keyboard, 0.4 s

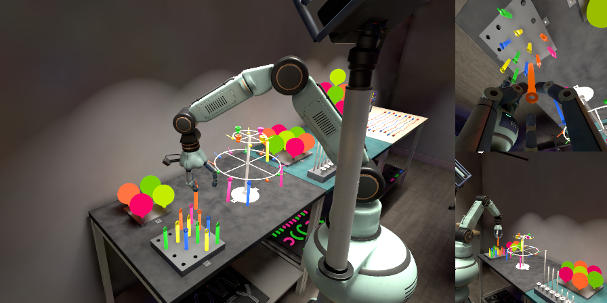R -86 555 898, 13 99 2, 35 -6 93, 43, tips 0 -14 146, 13 8 147, -51 30 147. Base. Camera 1579, 2 42 91, 100 -4 0

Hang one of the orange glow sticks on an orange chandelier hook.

> d107 r2 w20 q40 x15
